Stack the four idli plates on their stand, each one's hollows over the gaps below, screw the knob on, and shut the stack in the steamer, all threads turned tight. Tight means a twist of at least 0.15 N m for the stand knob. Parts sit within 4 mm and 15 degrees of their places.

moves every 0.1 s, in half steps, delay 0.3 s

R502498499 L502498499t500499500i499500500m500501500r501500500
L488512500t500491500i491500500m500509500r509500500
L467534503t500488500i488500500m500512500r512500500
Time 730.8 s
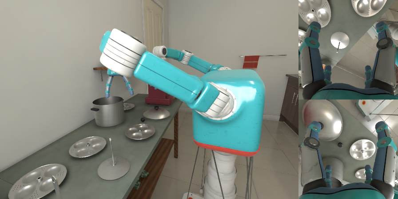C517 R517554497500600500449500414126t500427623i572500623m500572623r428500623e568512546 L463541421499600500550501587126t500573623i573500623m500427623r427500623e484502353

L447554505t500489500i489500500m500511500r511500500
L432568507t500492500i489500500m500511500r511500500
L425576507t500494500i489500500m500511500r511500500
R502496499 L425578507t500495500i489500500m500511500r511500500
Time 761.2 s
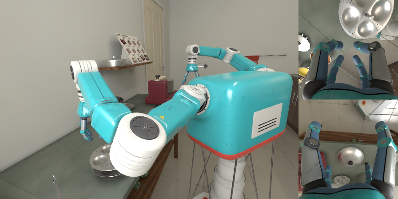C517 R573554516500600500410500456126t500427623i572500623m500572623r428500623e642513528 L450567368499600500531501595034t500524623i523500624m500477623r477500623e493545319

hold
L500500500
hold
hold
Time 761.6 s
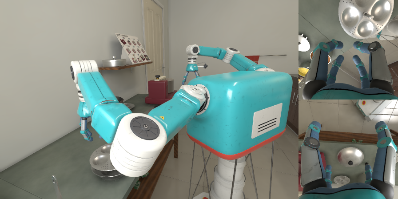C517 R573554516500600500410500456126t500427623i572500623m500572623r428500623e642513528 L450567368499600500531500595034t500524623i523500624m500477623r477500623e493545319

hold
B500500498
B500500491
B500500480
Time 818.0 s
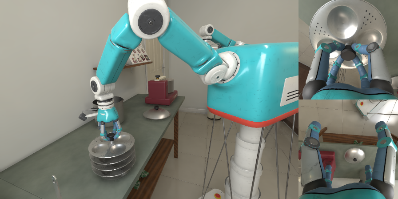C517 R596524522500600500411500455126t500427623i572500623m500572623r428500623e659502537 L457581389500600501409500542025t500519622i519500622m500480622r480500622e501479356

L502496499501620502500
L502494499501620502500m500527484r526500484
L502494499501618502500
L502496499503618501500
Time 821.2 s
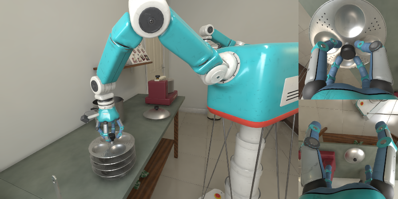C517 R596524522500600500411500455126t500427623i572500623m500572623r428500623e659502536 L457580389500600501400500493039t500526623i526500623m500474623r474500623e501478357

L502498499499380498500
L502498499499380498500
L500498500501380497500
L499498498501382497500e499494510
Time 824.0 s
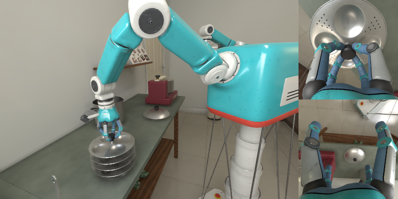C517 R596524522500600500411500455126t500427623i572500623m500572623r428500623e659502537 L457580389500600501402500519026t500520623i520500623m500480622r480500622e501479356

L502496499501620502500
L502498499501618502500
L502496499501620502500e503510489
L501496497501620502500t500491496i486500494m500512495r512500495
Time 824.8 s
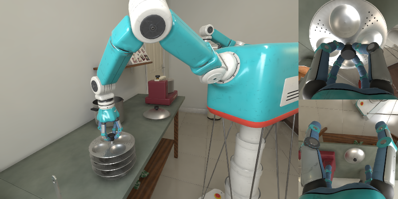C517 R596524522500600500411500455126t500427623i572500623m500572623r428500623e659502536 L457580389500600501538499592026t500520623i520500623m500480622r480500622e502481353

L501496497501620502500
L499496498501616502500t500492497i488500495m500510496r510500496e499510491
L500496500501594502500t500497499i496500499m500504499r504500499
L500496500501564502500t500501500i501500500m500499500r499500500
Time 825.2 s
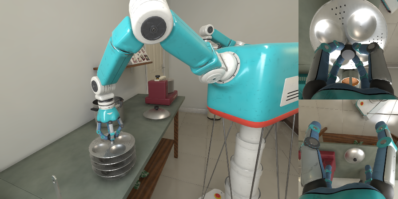C517 R596524522500600500411500455126t500427623i572500623m500572623r428500623e659502536 L457581388500600501596499529026t500520622i520500623m500480622r480500622e502482352

L501498502500514500500t500502500i502500500m500498500r498500500
L501498502499462498500t500503500i503500500m500497500r497500500
L500498500499420498500t500503500i504500500m500496500r497500500
L502498499499394498500t500503500m500497500
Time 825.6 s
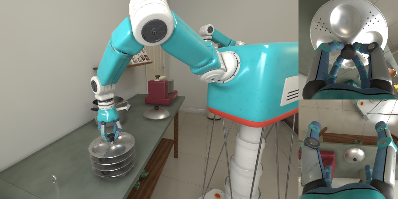C517 R596524522500600500411500455126t500427623i572500623m500572623r428500623e659502537 L457580388500600502596500471029t500521623i521500623m500479623r479500623e502483351

L502498499501382497500
L502498499501380497500i502500500m500498500r499500500e501498502
L501498497499380498500t500501500r498500500
L500496500499382498500t500501500m500498500
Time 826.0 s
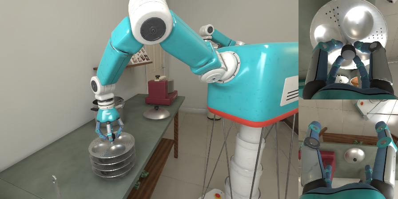C517 R596524522500600500411500455126t500427623i572500623m500572623r428500623e659502537 L457580389501600501595499532036t500525623i525500623m500476623r476500623e502482352

L500496500499382498500i501500500
L502498499499380498500
L502500499499380498500e499498503
L500498500499382498500
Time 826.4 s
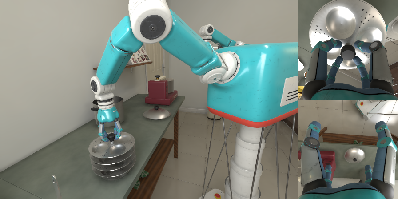C517 R596524522500600500411500455126t500427623i572500623m500572623r428500623e659502536 L457580389501600502535498594039t500526623i526500623m500474623r474500623e502482353

L499498498499380498500
L501498497499380498500
L502498499499380498500
L502498499499380498500
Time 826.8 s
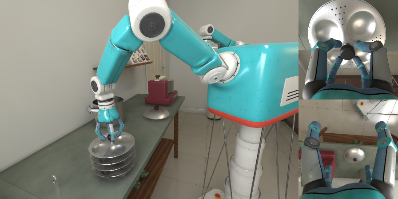C517 R596524522500600500411500455126t500427623i572500623m500572623r428500623e659502536 L457580389501600501459499591039t500526623i527500623m500474623r474500623e502481354

L500498500499380498500
L500498500499380498500e499498503
L500498500499382498500
L502498499499380498500
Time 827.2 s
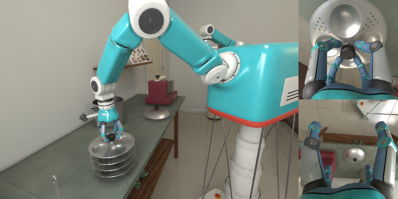C517 R596524522500600500411500455126t500427623i572500623m500572623r428500623e659502536 L457581388501600501401501514039t500526623i527500623m500473623r474500623e501479356

L501498497499382498500
L502498499499382498500
L500498500499380498500
L499496498500380500500
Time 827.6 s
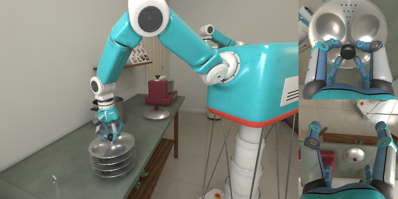C517 R596524522500600500411500455126t500427623i572500623m500572623r428500623e659502536 L457581389501600501420501440039t500526623i527500623m500473623r474500623e501478358

L501496497500380500500e500494507
L502498499499384498500t500496500i495500500m500503500r503500500
L502498499501406497500t500490500m500510500r510500500
L499498498502432499500t500494500i495500500
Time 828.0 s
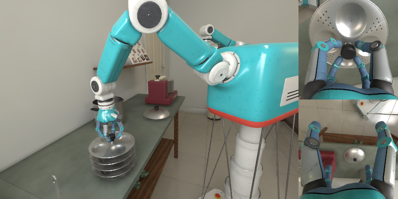C517 R596524522500600500411500455126t500427623i572500623m500572623r428500623e659502536 L457581389500600501506501400039t500526623i527500623m500473623r474500623e501476361

L500498500500462500500t500495500i494500500m500505500r504500500
Lt500501500i494500500m500499500r498500500
Lt500497499i498500499m500502499r503500499
Lt500486493i484500491m500519491r520500490
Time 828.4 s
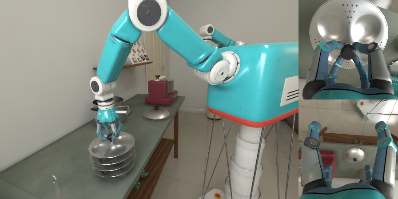C517 R596524522500600500411500455126t500427623i572500623m500572623r428500623e659502537 L457581388500600502564501423029t500521624i522500623m500479624r479500624e501474363

Lt500477487i473500482m500531481r533500480
Lt500476487i471500482m500531480r533500479
L500498500500512500500t500477487i472500483
L500502500500532500500
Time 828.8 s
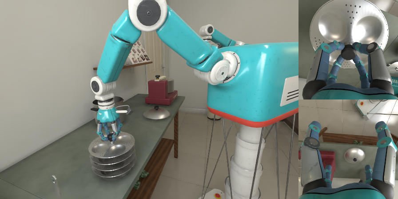C517 R596524522500600500411500455126t500427623i572500623m500572623r428500623e659502537 L457581389500600501565501424026t500520623i519500623m500481623r480500623e500474363

L500506500501556502500t500476486i471500481m499531479r533500478
L500510500501578502500t500474483i468500477m499534475r536500474
L500510500500590500500t500470480i463500472m499538470r540500468
L500508500500594500500m499538470
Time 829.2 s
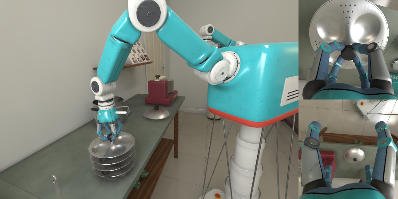C517 R596524522500600500411500455126t500427623i572500623m500572623r428500623e659502537 L457581389500600501552501415025t500520623i519500622m500482622r481500623e500475363

L500508500502596499500t500471480m499538470
L500508500503596501500m499538470
L500508500501596502500
L500508500501596502500
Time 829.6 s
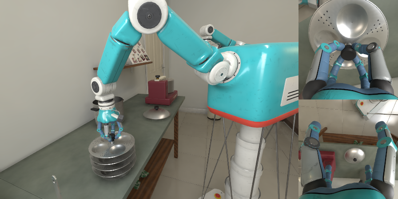C517 R596524522500600500411500455126t500427623i572500623m500572623r428500623e659502537 L457581388500600501498501400024t500519623i519500622m500482622r481500622e500476361

L500508500500596500500
L500508500500596500500
L500508500500596500500m499538470
L500508500501596502500m499538470
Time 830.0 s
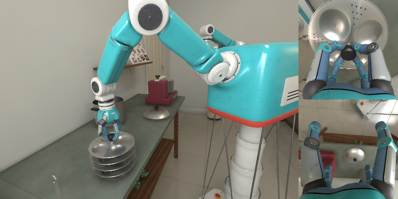C517 R596524522500600500411500455126t500427623i572500623m500572623r428500623e659502537 L457581388500600502427501431024t500519622i519500622m500482622r481500622e501477359

L500508500501596502500i464500473m499538470
L500510500501596502500m499538470
L501510502500596500500m498538470
L501508502500596500500m498538470
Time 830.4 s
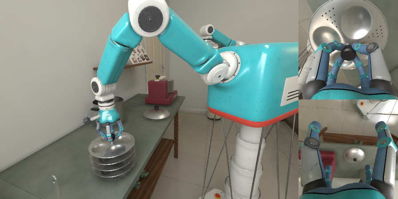C517 R596524522500600500411500455126t500427623i572500623m500572623r428500623e659502537 L457581388500600501400500495024t500519622i519500622m500482622r481500622e501478358

L501508502502596499500m498538470
L501510502503596501500m498538470
L501510502501596502500m498538470
L501508502501596502500m498538470
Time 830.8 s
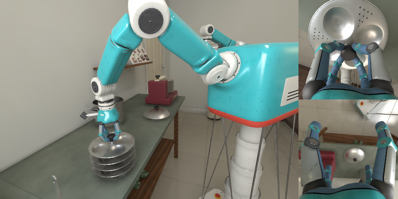C517 R596524522500600500411500455126t500427623i572500623m500572623r428500623e659502537 L457581388500600501420500560024t500519622i519500622m500482622r481500622e501479357

L501508502500596500500m498538470
L501508502500596500500m498538470
L501508502502582499500m498538470
L501508502502558499500m498538470
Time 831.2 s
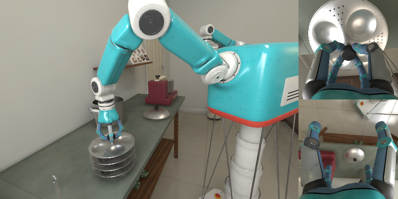C517 R596524522500600500411500455126t500427623i572500623m500572623r428500623e659502537 L457581388500600501478499597024t500519622i519500622m500482622r481500622e501480356

L499498498500474500500m498538470
Lm498538470
L501500497m498538470
Lm497538470
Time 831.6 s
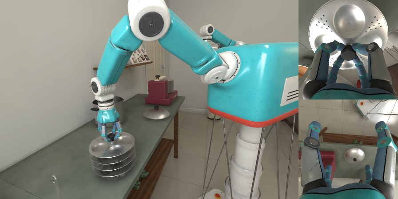C517 R596524522500600500411500455126t500427623i572500623m500572623r428500623e659502537 L457581389500600501525499597024t500519622i519500622m500482622r481500622e501480355

Lt499471480m497538470
L502502499t499471480m497538470
L502504499500502500500t499471480m497538470
L502506499500506500500t499471480m497538470r540500468
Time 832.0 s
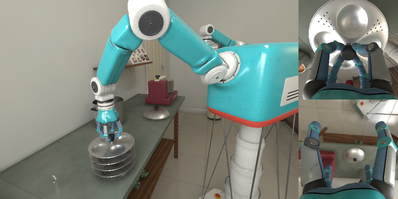C517 R596524522500600500411500455126t500427623i572500623m500572623r428500623e659502537 L457581388500600501506499600024t500519622i519500622m500482622r481500622e501480356

L502506499500510500500t499471480m497538470
L502508499500510500500t499471480m497538470
L502508499500508500500t499471480m497538470
L502508499501506497500t499471480m497538470
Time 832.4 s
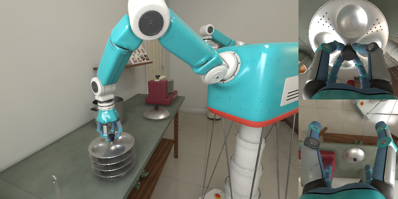C517 R596524522500600500411500455126t500427623i572500623m500572623r428500623e659502537 L457581388500600501508499600024t500519622i519500622m500482622r481500622e501480356

Lt499471480i464500474m497538470
L502508499500502500500t499471480m497538470
Lt499471480m497538470
Lt499471480m497538470
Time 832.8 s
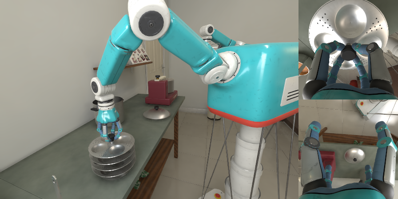C517 R596524522500600500411500455126t500427623i572500623m500572623r428500623e659502537 L457581388500600501513499599024t500519622i519500622m500482622r481500622e501480356

Lt499471480m497538470
L502508499499504498500t499471480m497538470
Lt499471480i465500474m497538470
L502508499502506499500t499471480m497538470
